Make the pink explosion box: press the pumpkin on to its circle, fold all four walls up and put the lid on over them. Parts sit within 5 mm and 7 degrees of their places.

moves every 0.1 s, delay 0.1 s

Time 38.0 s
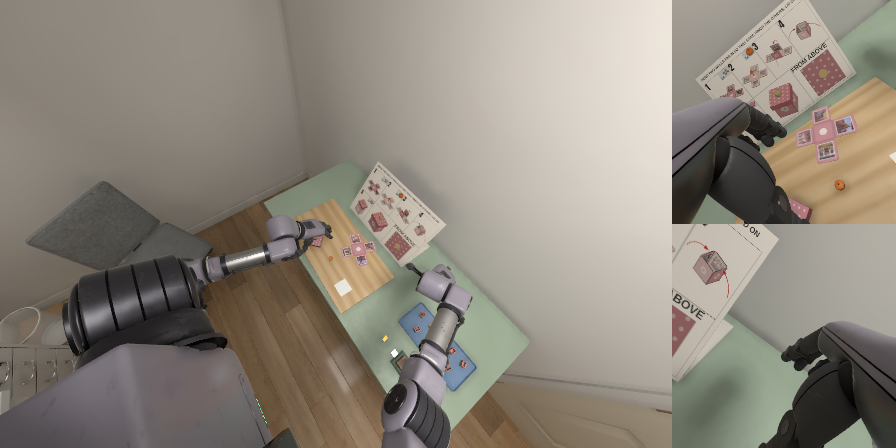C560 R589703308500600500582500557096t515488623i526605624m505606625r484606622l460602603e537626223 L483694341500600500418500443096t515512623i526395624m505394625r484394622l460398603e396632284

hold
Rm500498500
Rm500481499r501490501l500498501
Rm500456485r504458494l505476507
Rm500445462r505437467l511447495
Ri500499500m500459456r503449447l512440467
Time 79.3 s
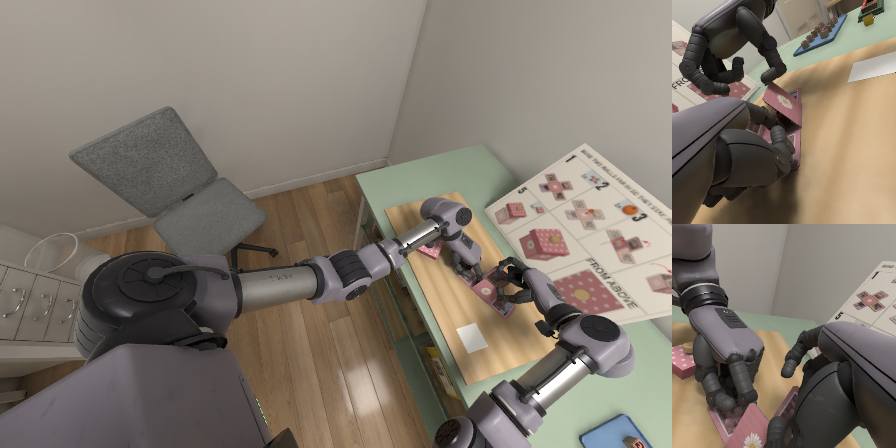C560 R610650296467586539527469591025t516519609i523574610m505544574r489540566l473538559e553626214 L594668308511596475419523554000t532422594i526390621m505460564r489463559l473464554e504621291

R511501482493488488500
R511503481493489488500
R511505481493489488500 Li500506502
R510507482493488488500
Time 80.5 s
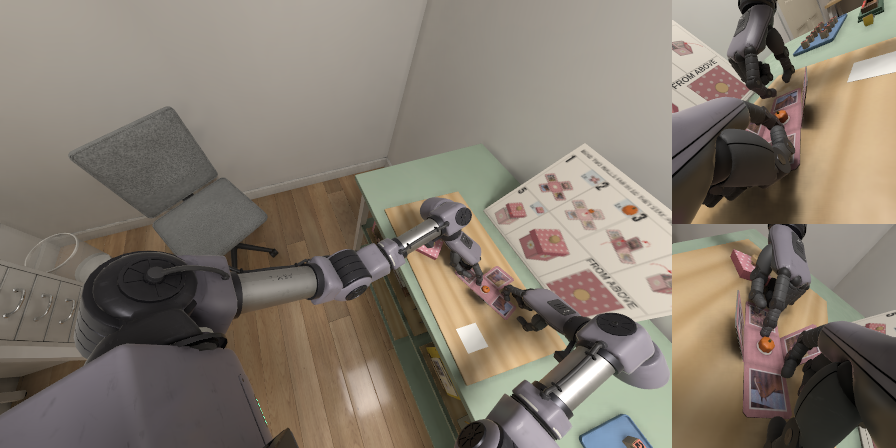C560 R621662279498600509480491598025t516519609i523574610m505544574r489540566l473538559e560620214 L594668308511596475419523554000t532422594i526390621m505460564r489463559l473464554e504622291

hold
hold
R499501500 Li499506502
hold
Li499506503
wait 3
R501504502500498500500
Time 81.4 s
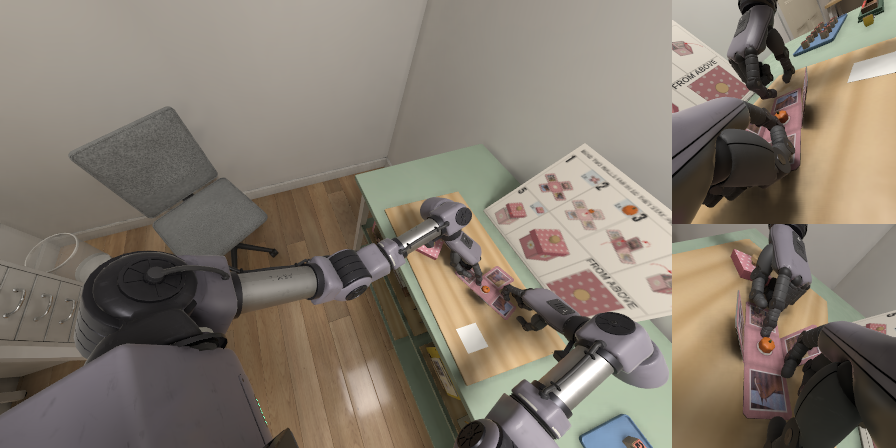C560 R621662279498600509480491598025t516519609i523574610m505544574r489540566l473538559e560620214 L594668308511596475419523554000t532422594i526390622m505460564r489463559l473464554e504621291

R502507503500497500500
R501508503
R499508501 Li500506501
R499506500
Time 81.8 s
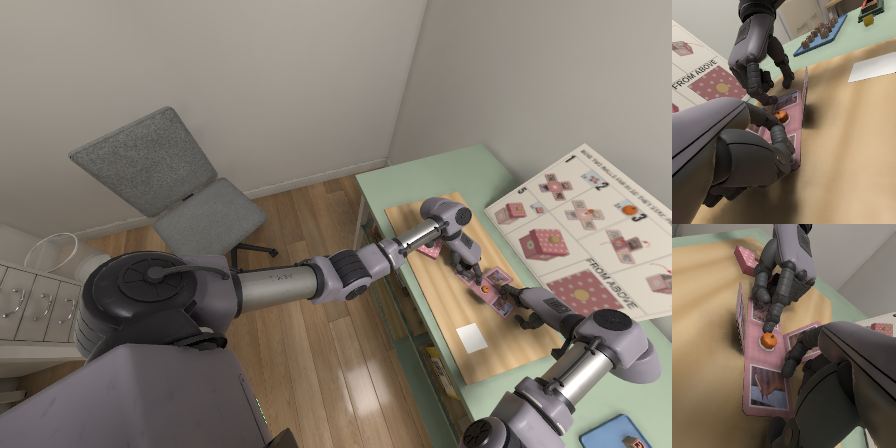C560 R622665280497600508477491597025t516519609i523574610m505544574r489540566l473538559e561618215 L594668308511596475419523554000t532422594i526390622m505460564r489463559l473464554e504622291

R499504500 Li500505501
R497502503
R495501505 Li500506502
R496501504
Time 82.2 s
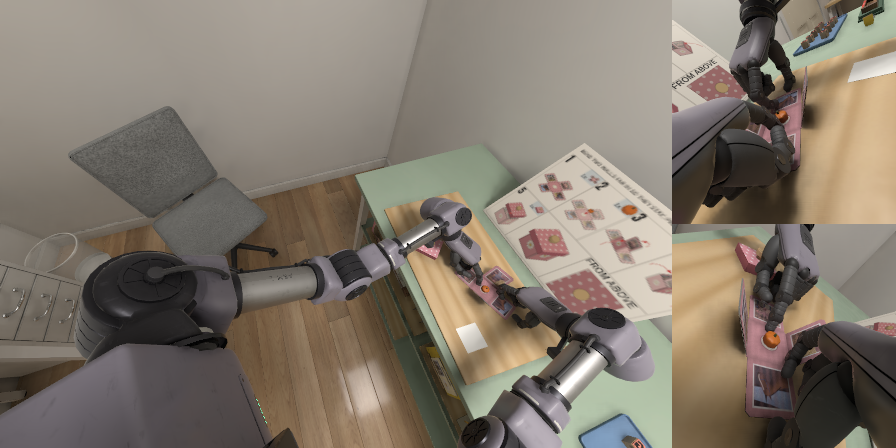C560 R621666281498600509477491597025t515519609i523574610m505544574r489540566l473538559e561618216 L594668308511596475419523554000t532422594i526390621m505460564r489463559l473464554e504621291

R497500502500500500500
R498499501t500501499
R498498501 Li499506503
R498495502t501502499
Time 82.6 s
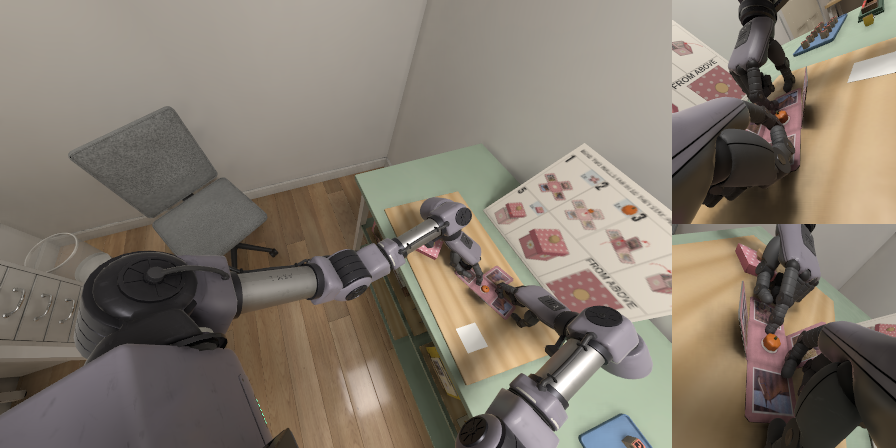C560 R620666282498600508477492597026t515518609i523574610m505544574r489540566l473538559e560618216 L594668308511596475419523554000t532422594i526390621m505460564r489463559l473464554e504621291

R498494502
R498494502501500501500t501503499
R497493502502501502500 Li500505501
R497491503504503503500t502504499
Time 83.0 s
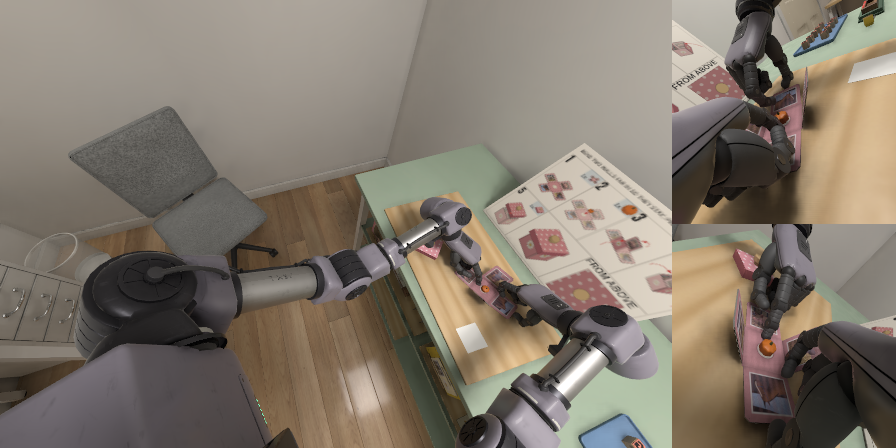C560 R620663282497600509477491597026t515517608i523574610m505544574r489540566l473538559e560618216 L594668308511596475419523554000t532422594i526391622m505460564r489463559l473464554e504621291

R497490503506504505500
R496489504508504506500
R496488504509505506500t502504500
R496489505509505506500
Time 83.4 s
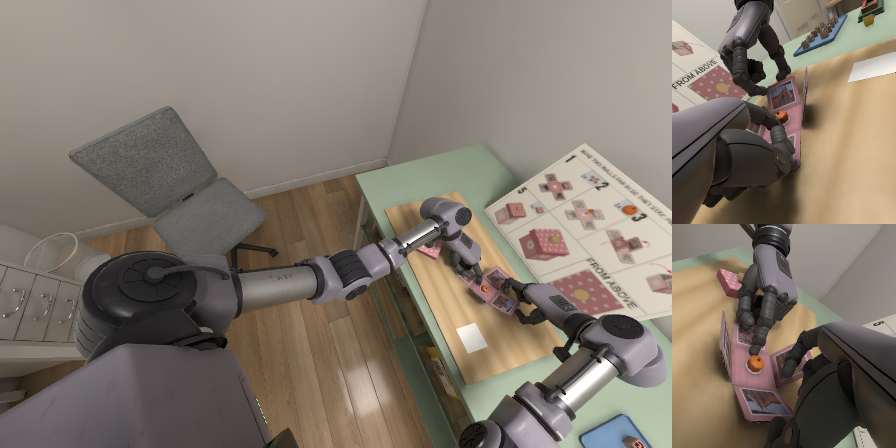C560 R619658284491598519484480597025t516519608i523574610m505544574r489540566l473538559e560620214 L594668308511596475419523554000t532422594i526390621m505460564r489463559l473464554e504622291

R495490505509505506500t501503500
R494491506510504506500 Li500504502
R493492507509504505500
R492494509507504504500t500500501
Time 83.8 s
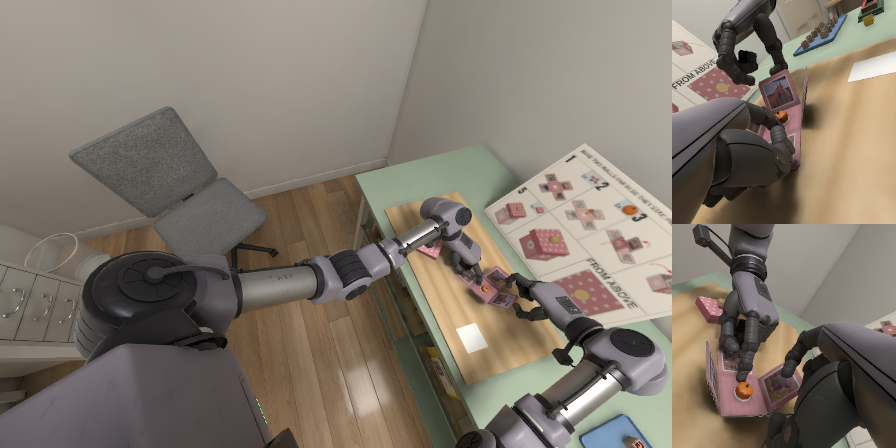C560 R617654287485593533493466594022t517522608i523574610m505544574r489540566l473538559e559623210 L594668308511596475419523554000t532422594i526390621m505460564r489463559l473464554e504621291

R490496511504503504500
R490498511503503504500t499499501
R491499511502503503500t499499500
R491501511502502502500t499498500
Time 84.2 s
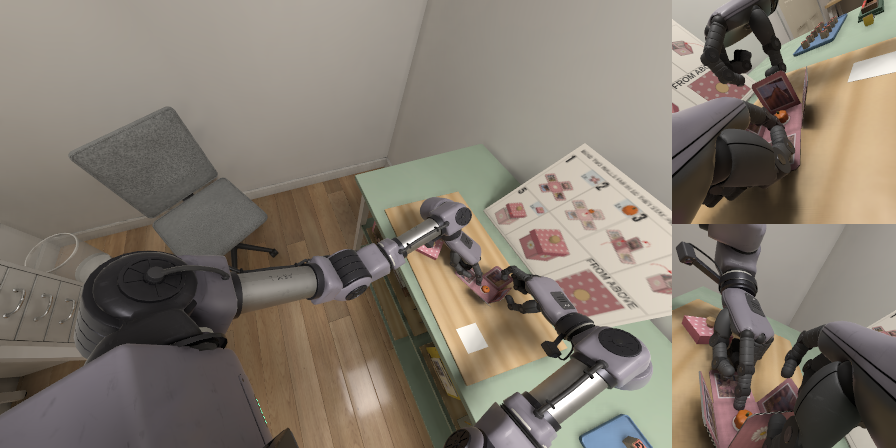C560 R613652292482590539500460592023t516521609i523574610m505544574r489540566l473538559e556626210 L594668308511596475419523554000t532422594i526390621m505460564r489463559l473464554e504622291

R491501510502502502500
R494500506
hold
Rt500500499
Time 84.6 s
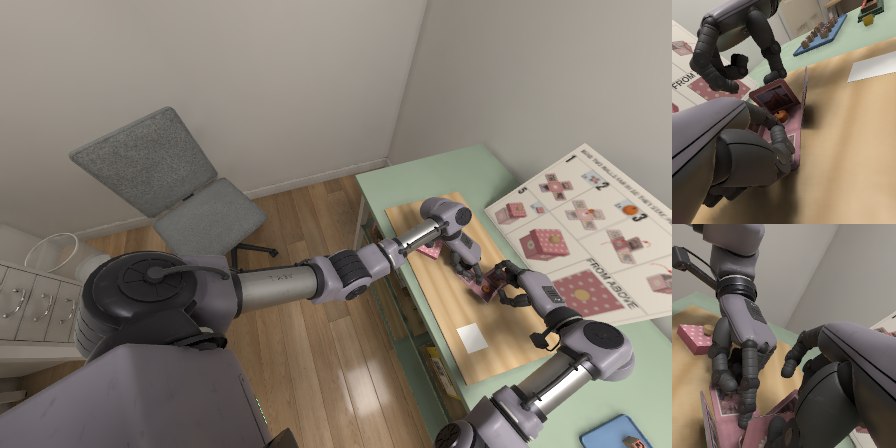C560 R610652295481589542503458591024t515519609i523574610m505544574r489540566l473538559e553627212 L594668308511596475419523554000t532422594i526389621m505460564r489463559l473464554e504622291

Li500506502
hold
hold
R503491494t500497501i500503500
